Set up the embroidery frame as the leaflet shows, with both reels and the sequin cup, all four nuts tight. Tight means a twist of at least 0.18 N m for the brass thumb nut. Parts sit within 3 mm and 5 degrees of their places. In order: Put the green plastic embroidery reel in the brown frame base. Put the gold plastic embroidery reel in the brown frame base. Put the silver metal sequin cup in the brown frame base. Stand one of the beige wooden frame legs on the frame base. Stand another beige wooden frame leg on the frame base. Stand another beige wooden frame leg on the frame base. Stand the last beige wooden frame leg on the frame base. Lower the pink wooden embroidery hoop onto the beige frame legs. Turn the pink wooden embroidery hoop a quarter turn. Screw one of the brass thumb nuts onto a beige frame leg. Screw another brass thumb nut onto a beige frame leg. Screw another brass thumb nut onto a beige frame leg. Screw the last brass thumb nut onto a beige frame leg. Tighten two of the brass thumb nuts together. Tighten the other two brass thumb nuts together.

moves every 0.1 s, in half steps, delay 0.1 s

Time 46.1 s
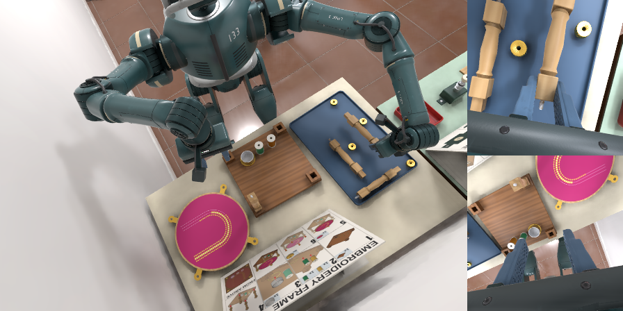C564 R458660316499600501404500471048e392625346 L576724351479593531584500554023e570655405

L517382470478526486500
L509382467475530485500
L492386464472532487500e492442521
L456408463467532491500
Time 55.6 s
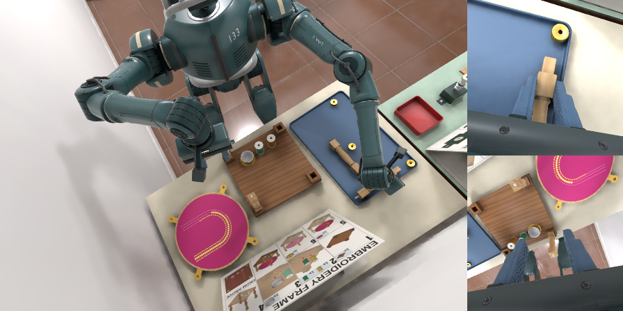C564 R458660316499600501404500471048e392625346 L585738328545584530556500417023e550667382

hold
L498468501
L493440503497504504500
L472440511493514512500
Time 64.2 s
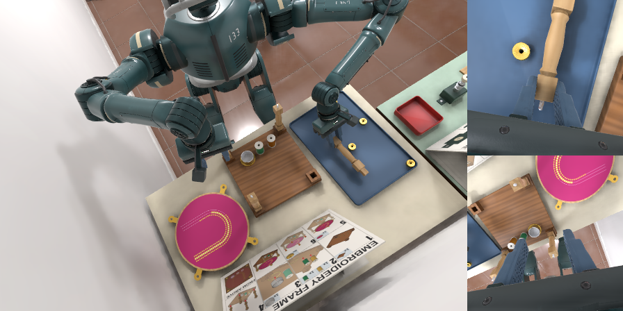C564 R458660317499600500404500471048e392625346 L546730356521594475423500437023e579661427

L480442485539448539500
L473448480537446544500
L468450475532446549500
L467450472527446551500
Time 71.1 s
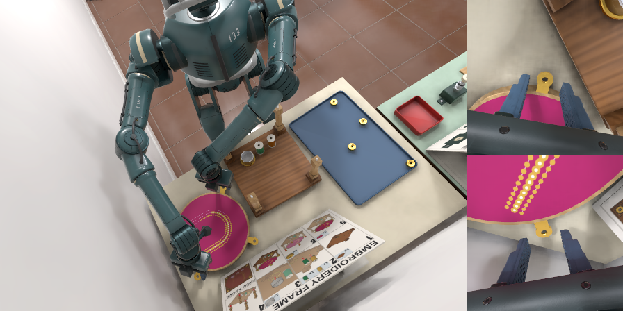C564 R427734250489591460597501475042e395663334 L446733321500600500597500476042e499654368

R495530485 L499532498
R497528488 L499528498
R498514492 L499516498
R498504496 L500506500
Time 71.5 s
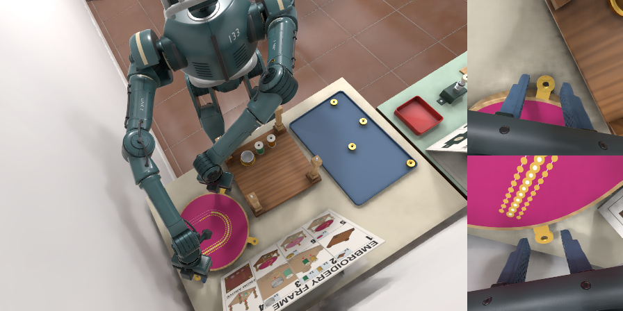C564 R426739248489591460597501475042e398668334 L445738321500600500597500476042e498658367

hold
hold
R500500500500500500460 L500500500500500500460
R500500500500500500460 L500500500500500500460
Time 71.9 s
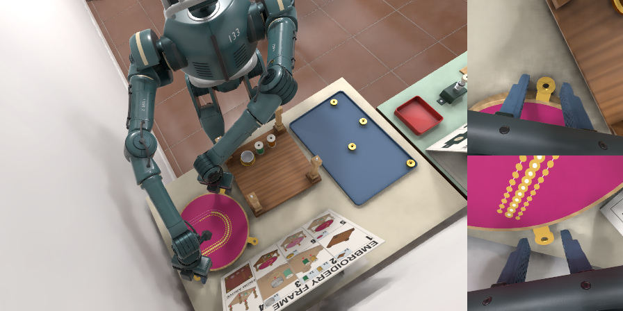C564 R426739247489591460597501475042e398669334 L445738321500600500597500476042e498658367

R500500500500500500463 L500500500500500500460
hold
R500500500
hold
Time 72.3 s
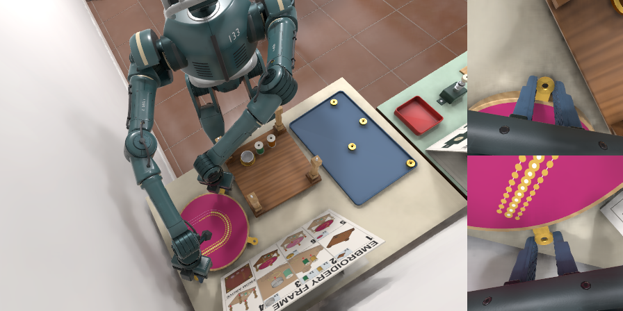C564 R426739247489591460597501475023e398669334 L445738321500600500597500476023e498658367

hold
hold
R500476500 L500476500
R500450500 L500450500
R500426500 L500428500
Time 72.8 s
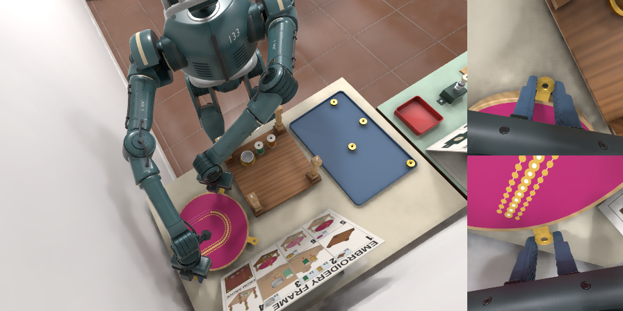C564 R426734247489591460597501475023e397666334 L445733321500600500597500476022e499655368

R501416502 L500416500
R500408500 L502408499
R499408503 L502408499
R498408501 L502410499
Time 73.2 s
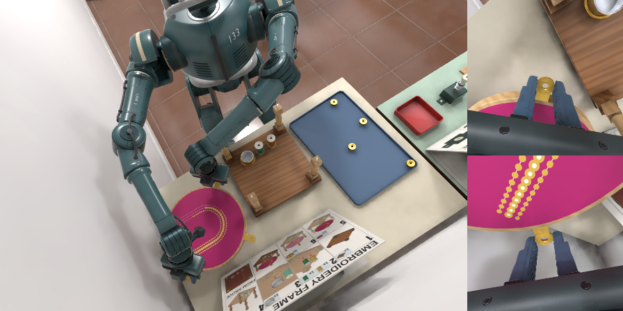C564 R426715247489591460597501475023e395656335 L446714321500600500597500476022e500645370

R498408501499500498500 L502408499500500500500
R503410505 L505410502
R508410512 L511412508
R523420525500500500500 L524420522500500500500
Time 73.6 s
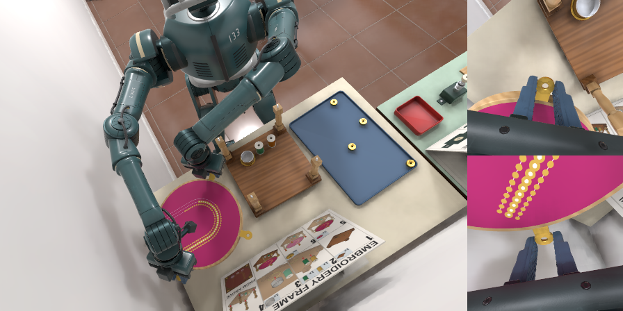C564 R426696248489591459597500474023e395647337 L447695322500600500597500475022e501636373

R539432539 L540432536
R550454554500500500500 L551454551
R557474564 L560474560
R561488566e501462515 L564488565501502502500
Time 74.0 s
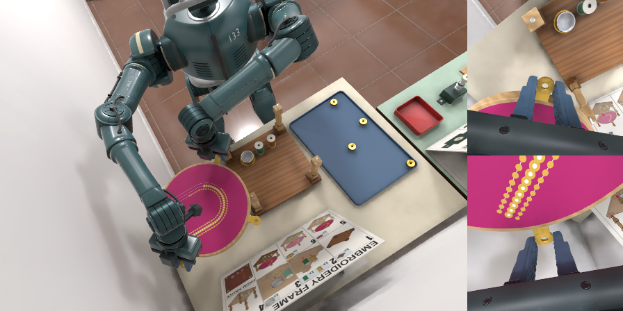C564 R436685259488590459596500474023e394638340 L457684333500600500597500475022e515627379

R563494567502500499500 L566496564
R563496567 L565500566
R563498567502500499500 L565500566
R563498567 L565498566
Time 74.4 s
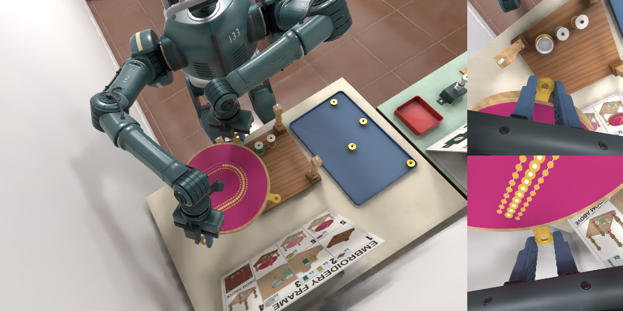C564 R449684273488591459596501473023e397632343 L471683347499600500597501474022e533623388

R563498567 L565498566
R561498568 L565500566
R561498568500500500500 L563500567
R563500567 L565502566500500500500e565504562
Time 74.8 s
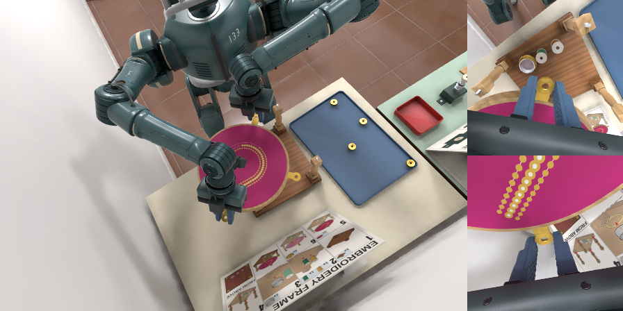C564 R463684288488590459596501472023e403628346 L485683361499600500596501474022e549623400

R561506564 L564506565e560508565
R553516555502500499500 L554518556
R541526545 L541530545
R523532525 L524534526
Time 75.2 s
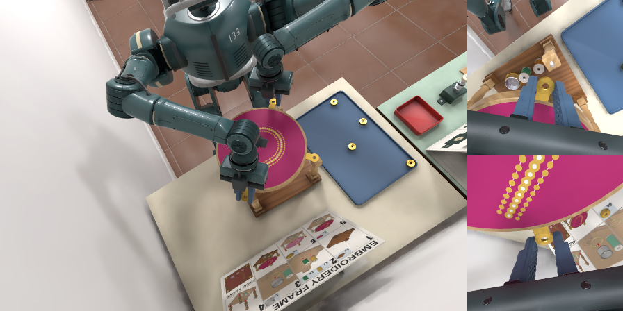C564 R474687300488591459596501472023e410627348 L496686373499600499596501473022e561626412

R508532507 L507532510
R499520498 L500520500
R497508499 L500508500502502499500
hold
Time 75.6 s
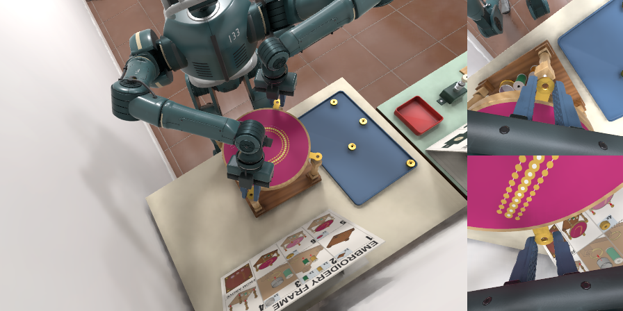C564 R475692301488591460596500472023e411629347 L497691374499600499596501473022e562628412

R500498500
hold
R500504500 L499506503
R498510501 L497512504
R498514501 L499516503
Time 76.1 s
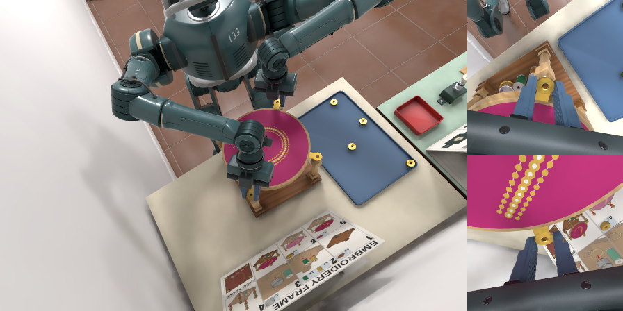C564 R475693301488591460596500472023e411629347 L497692375499600499596501473022e562629411

R499514498 L500514500
R500514500 L500514500
R500514500 L501514502
R500512500 L499510503
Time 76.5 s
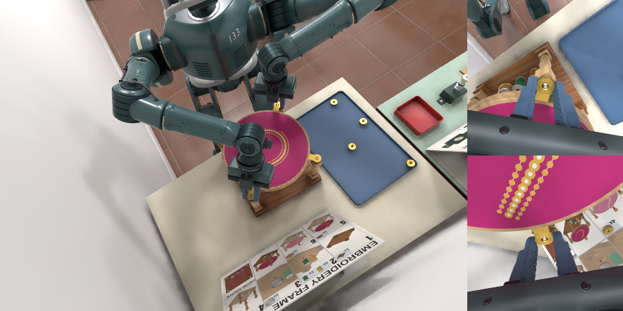C564 R475696301488591460596500472023e411630346 L497695374499600500596501473022e562630410

R499508498 L500508500
R499504498 L500504500
hold
hold
R500502500500500500515 L500500500501500502515
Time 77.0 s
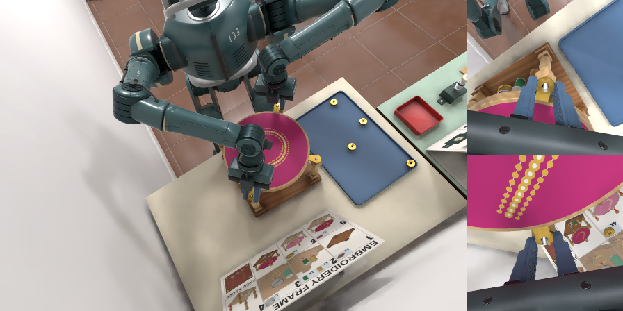C564 R475697301488591460596500472023e411630346 L497696374499600500596501473022e562630410

hold
L500500500500500500500
hold
hold
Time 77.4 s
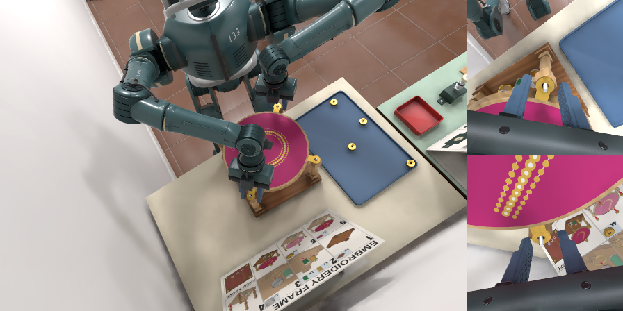C564 R475697301488591460596500472038e411630346 L497696375499600500596501473037e562631410

L500500500
R502486508500498500500 L501484497500502500500
R502458523500494500500 L504454494500506500500
R495444545506476499500 L515440475500524500500e499488512
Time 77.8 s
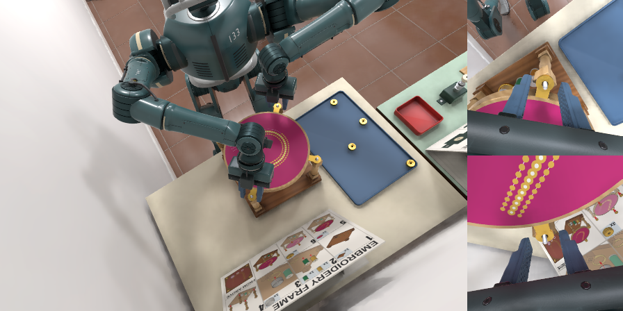C564 R475693303489591460597501474038e410628347 L497692374499600500596501471037e562630411

R481454567515446499500 L530450446500552500500e501502497
R468474577521428499505 L539470424500572500505e502520481
R462488578523420502500 L545488414500582500500e500528473
R456494581523418507500 L548496415500584500500
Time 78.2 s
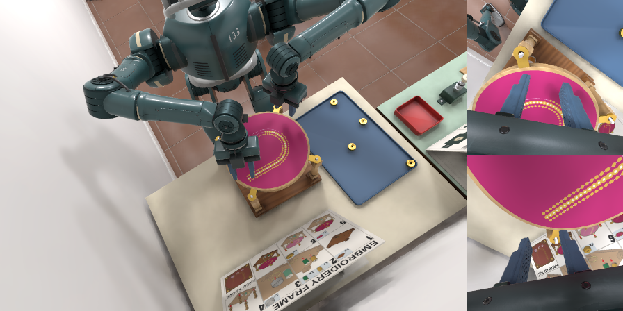C564 R469686319505596471598501522043e392625347 L506684360498600500571501430042e563632408

R453498582522418509500e428514497 L546500416500584500500
R450500581521418512500 L546500416499584498500
R449500580519420516500 L546502416499582498500
R448504578516420519500 L544504417499580498500
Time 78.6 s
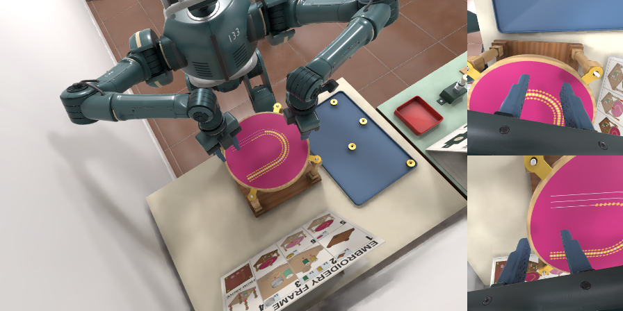C564 R459686337509599491568501574043e379628346 L516684342499600501517501402042e561639401

R449508575514422520500 L544510419497576499500
R456518561510438517500 L534520437498560501500
R473530537507466510500 L521532461500534500500
R486530518504486505500 L511530481499514498500
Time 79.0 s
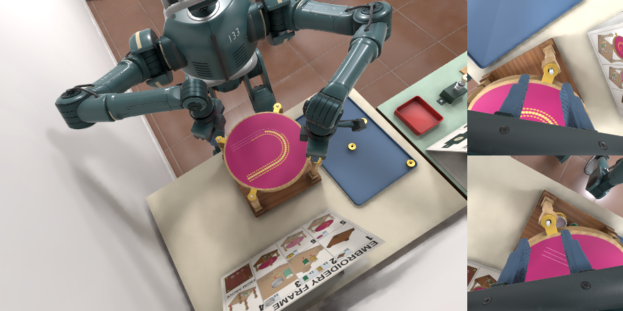C564 R450689349500600500530500595043e375632345 L524689329498600501475501403042e558644394

R495518507 L504518494
R499504503500498500500 L499504498
hold
hold
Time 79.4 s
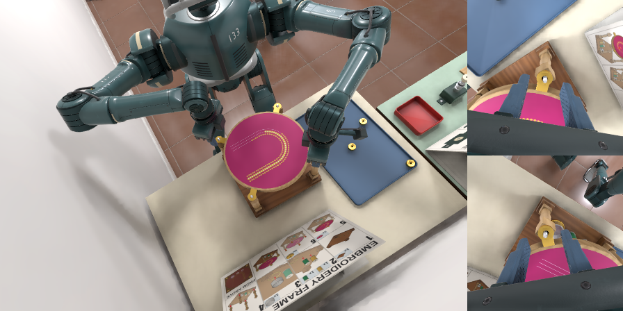C564 R449691350499600500527500596043e374633345 L524691328499600501473500404042e558645394

R500518500e503500501 L498518501e502500504
R501536502 L497534504
R503532501 L499530503
R501518502 L500518500
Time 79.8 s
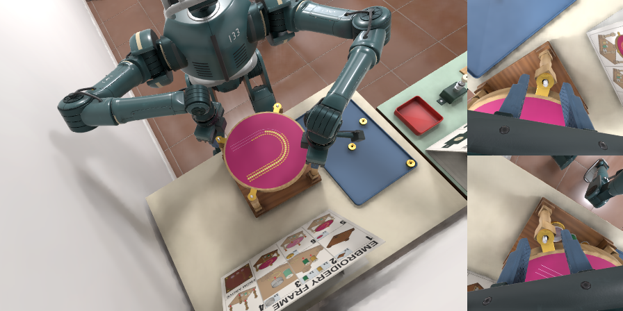C564 R450697350499600500527500596043e375634344 L524696328499600500473500404042e558646394

hold
R500502500
L500500500498500501500
R500500500500500500460 L500500500498500501460
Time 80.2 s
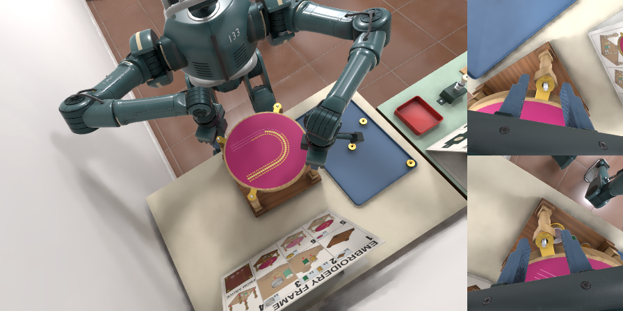C564 R450698350499600500527500596043e375634344 L524697328499600500473500404042e559646394

R500498500500500500460 L500500500500500500460
R500498500500500500460 L500498500500500500460
hold
hold
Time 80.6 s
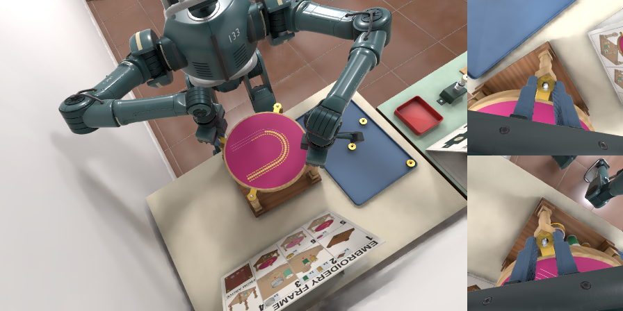C564 R450698350499600500527500596023e375634344 L524697328499600500473500404022e559646394

R500500500 L500500500
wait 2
R500480500 L500478500
R500462496500498500500 L501460502500498500500
R494466478500484500500 L505466520500484500500
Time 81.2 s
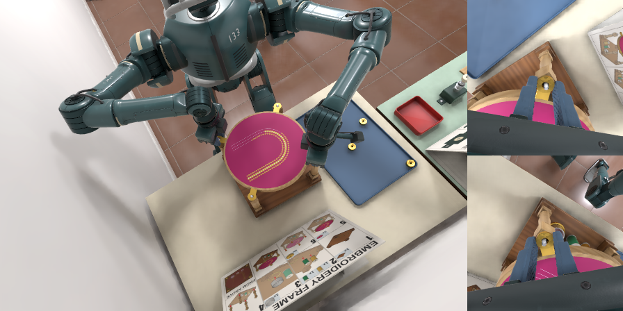C564 R450695350499600500527500596023e375633345 L524694328499600500474500404022e558645394

R490484460500470500500 L507484539500470500500
R495494452500464500500 L507494548500464500500
R496496449500464500500 L504496551500462500500
R500496449500464500500 L500496551500462500500
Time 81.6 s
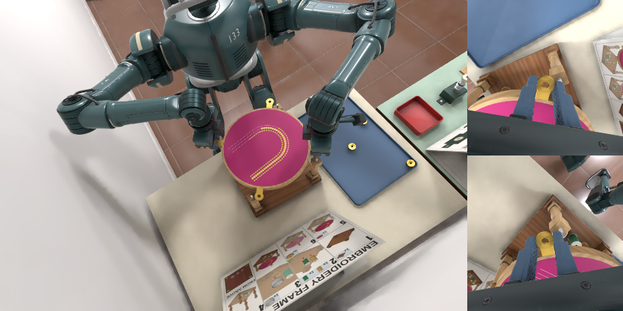C564 R448691342499600501505499600023e373636344 L525690336499600500496500400022e564643401

R503498450498464501500 L497496550501462502500
R507496450498462501500 L493496550501464502500e516488534
R510496451500462500500 L490496549500464500500
R514496451500462500500 L486496549502464499500
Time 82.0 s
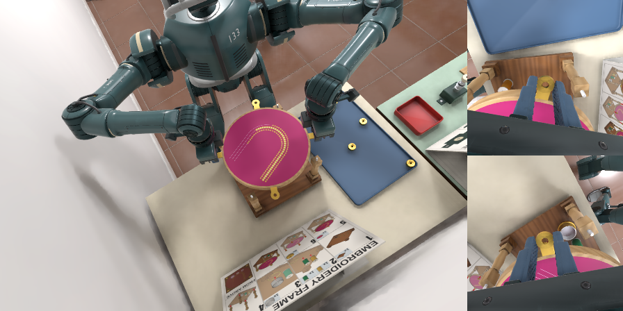C564 R449690331499600501476499597023e376639341 L524690347499600499525499403022e567641409

R517498452498464501500e525504492 L483496548503462501500
R520496455498464501500e531498494 L480496545501462502500
R523496456497464499500 L477496544500464500500
R527498458499464498500 L473496542500464500500
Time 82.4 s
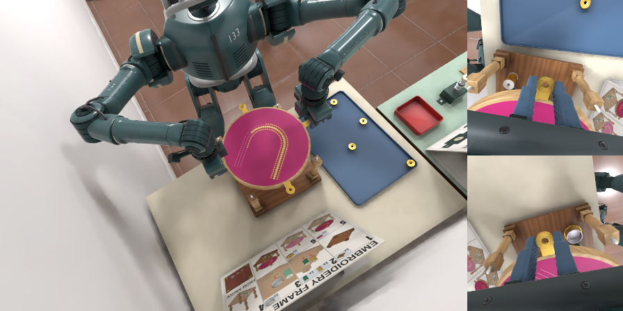C564 R453690320499600501450499586023e382640340 L520689357499600499551500414022e569640414

R529498459500462500500 L469498541501464502500
R533498462498462501500 L467500538501464502500
R536502465498464501500 L466502536502462499500
R539502466500464500500 L463502533502462499500
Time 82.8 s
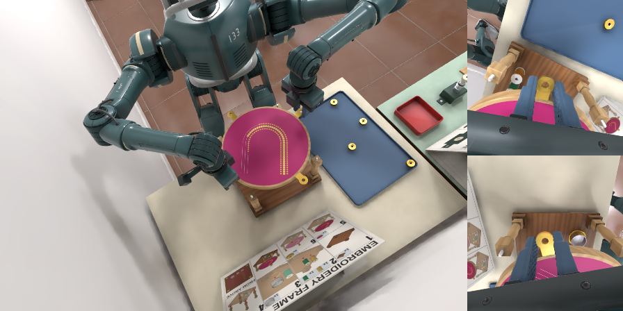C564 R460690312499600501427499568023e392643338 L513689366499600499573500432022e569637415

R541504469499464498500 L459502531500464500500
R543504473499464498500 L457502527500464500500e485476492
R542502476497464499500 L457502525501464502500e480472490
R543504479498464501500 L457506521501464502500
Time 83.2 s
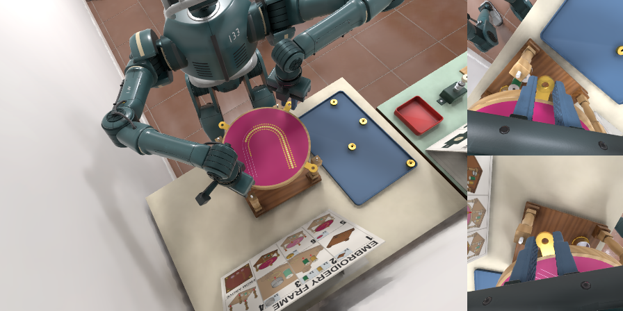C564 R469691306499600501411499545023e403645338 L504689372500600499590500456022e565632413

R539506484498468501500 L461508516501468502500
R524504491500482500500 L476504509500482500500
hold
hold
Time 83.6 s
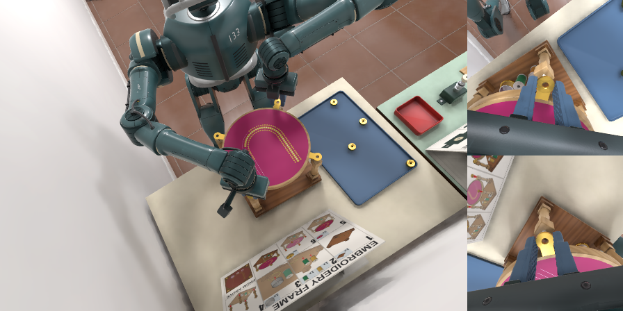C564 R476691303499600501404499527023e411646339 L497690374499600499596501474022e562629411

L501500502
R500502500
R499506498 L501506502
R499512498 L500512500
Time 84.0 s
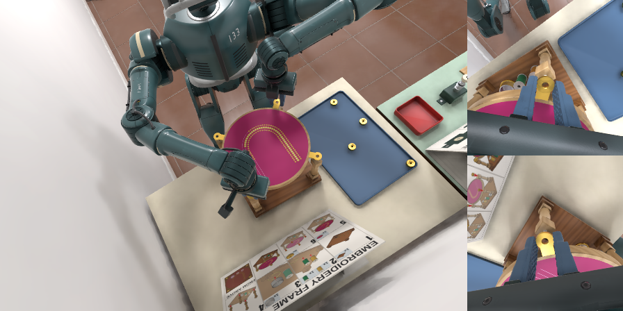C564 R476692303499600501404499527023e411647339 L497691374499600499596501474022e563630411

R499514498 L500514500
R499514498 L500514500
R499514498 L501514502
R499514498 L501514502
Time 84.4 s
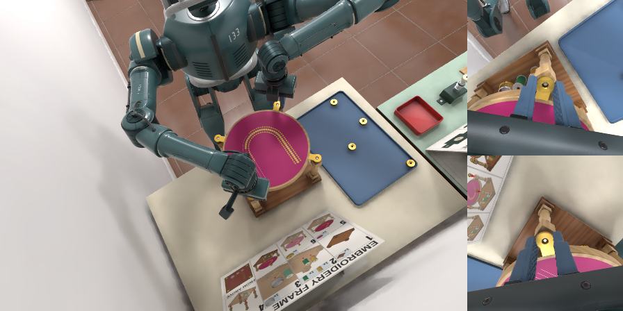C564 R476695303499600501404499527023e410648338 L497694374499600499596501474022e563631410

R499514498 L501514502
R499512498 L501512502
L499508503
R499502498
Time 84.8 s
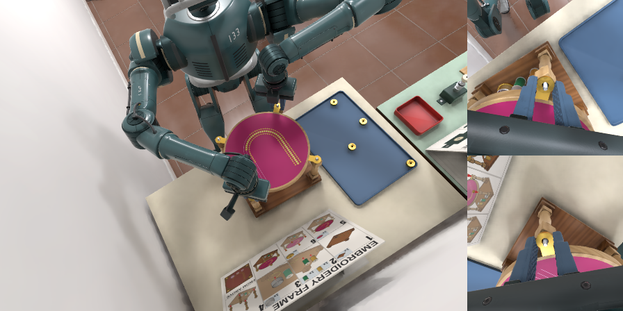C564 R476698303499600501404499528023e410649338 L497696374499600499596501474022e563632409

hold
hold
hold
R500500500500500500500
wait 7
R500500500500500500515 L500502500502500499515
hold
hold
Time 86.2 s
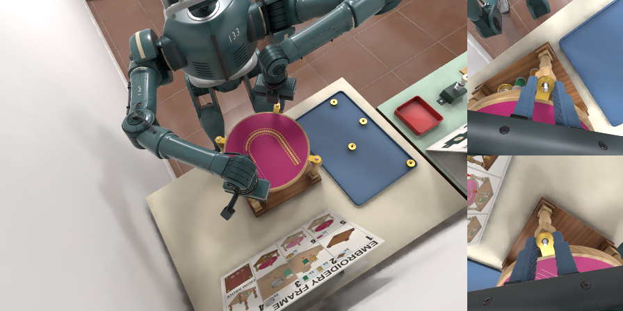C564 R476698303499600501404499528029e410649338 L497696374499600500596501474028e563632409

hold
R500492500 L502492499
R495466498498504501500 L505466497
R484440494497514499500 L517444494500496500500
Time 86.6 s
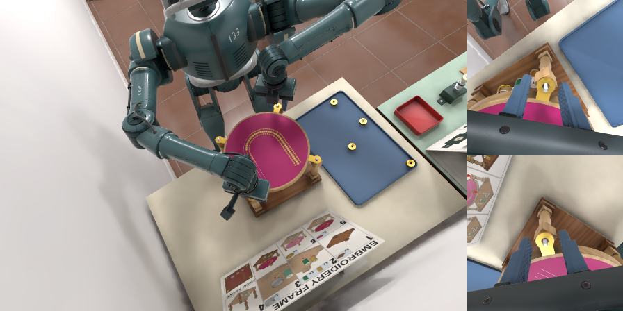C564 R476696303499600501404499528038e410648338 L497695374499600500596501473037e563631410

R456438486499542498500 L551446482500486500500
R426448475500568500511 L586460470500476500507
R412464469500580500500 L607478464500468500500
R408474469500582500500 L613492462500462500500e531526547
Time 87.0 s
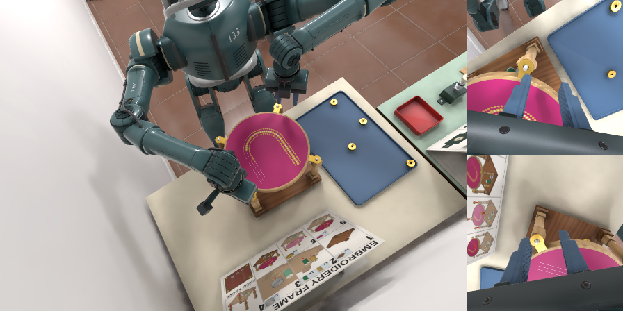C564 R464684299499600500420500561046e400642338 L511685370499600500599501486043e569634420

R405480468502584499500 L614500461499460498500e523524540
R405482468502582499500 L616502460499460498500e519522531
R410484470500576500500 L616506460501460497500
R418484473500568500500 L613518462501458497500
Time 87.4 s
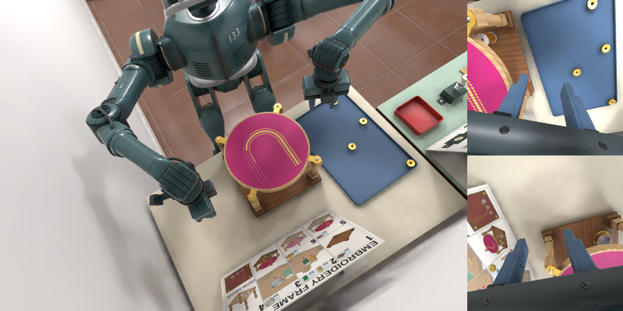C564 R444679292500600500470500595049e385640339 L536685362498600500599502516044e574639426

R432488477501548502500 L600546468499460498500
R450490484501526502500 L583574474499460498500
R474494492 L554598483499460498500
R492498497500502500500 L528614489499460498500e507530497
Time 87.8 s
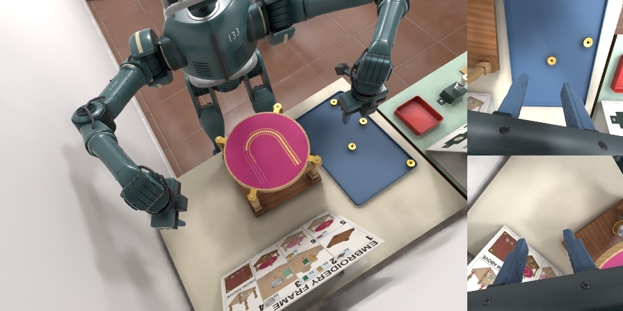C564 R431677288500600501501500600049e380640340 L556696356499600501590501545044e576646427

L515618495499460498500
L510612497499464498500
L506598499498472501500
L504584500498482501500
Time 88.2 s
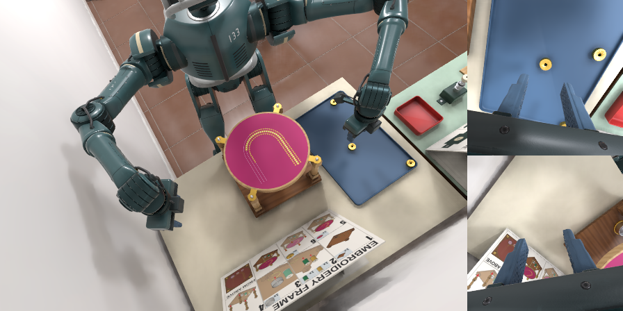C564 R430677287500600501501499600049e380640340 L559721355500600501574500568044e577653425

L504566498499490498500
L502548499
L500524500
L500506500498500501500
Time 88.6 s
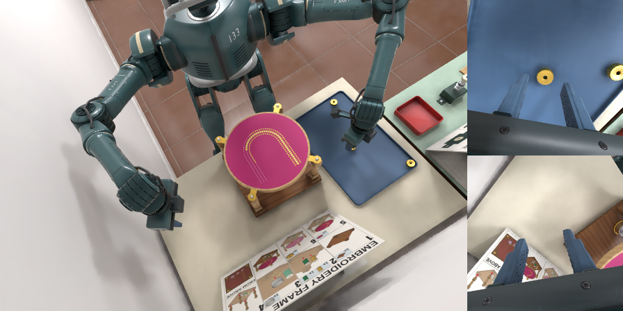C564 R430677287500600500501500600049e380640340 L560734355500600501569499572044e578657423

hold
L500500500
L500504500
L502520499e497502490
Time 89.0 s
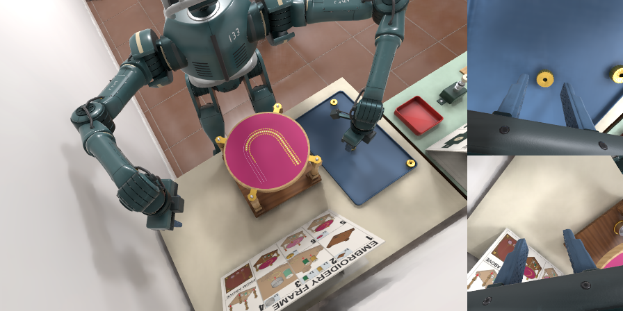C564 R430677287500600500501500600049e380640340 L560734355500600500569500572044e578657424

L502532499501500502500e498504492
L499528498e498506492
L500518500
R500500500
